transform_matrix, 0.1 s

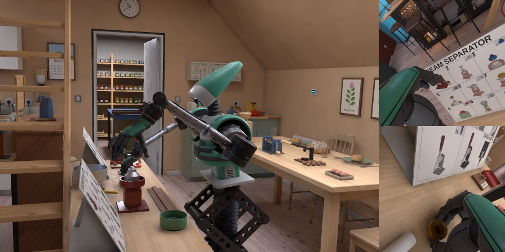R 414 -502 14, 0 -1 -100, 50 -86 1, 30, tips 15 25 124, 24 70 125, 6 70 124, -10 40 63, -21 40 57. L 490 392 329, 0 0 -100, -98 -20 0, 96, tips 15 12 123, 21 -106 124, 4 -106 125, -13 -107 122, -28 -104 102. Base. Camera 627 1655 598, -26 -96 -12, -96 26 2
right matrix: 0.864 0.504 0.004 0.414 0.504 -0.864 -0.005 -0.502 0.001 0.007 -1.000 0.014; gripper: 0.030; thumb: 0.015 0.025 0.124; index: 0.024 0.070 0.125; middle: 0.006 0.070 0.124; ring: -0.010 0.040 0.063; little: -0.021 0.040 0.057
left matrix: 0.204 -0.979 -0.002 0.490 -0.979 -0.204 0.000 0.392 -0.001 0.002 -1.000 0.329; gripper: 0.096; thumb: 0.015 0.012 0.123; index: 0.021 -0.106 0.124; middle: 0.004 -0.106 0.125; ring: -0.013 -0.107 0.122; little: -0.028 -0.104 0.102
base: 0.000 0.000 0.000

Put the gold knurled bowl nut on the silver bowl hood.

right matrix: 0.850 0.526 0.004 0.415 0.526 -0.850 -0.005 -0.502 0.001 0.007 -1.000 0.030; gripper: 0.015; thumb: 0.016 0.035 0.121; index: 0.023 0.063 0.124; middle: 0.006 0.066 0.123; ring: -0.010 0.040 0.060; little: -0.020 0.040 0.056
left matrix: 0.204 -0.979 -0.002 0.490 -0.979 -0.204 0.000 0.391 0.000 0.002 -1.000 0.329
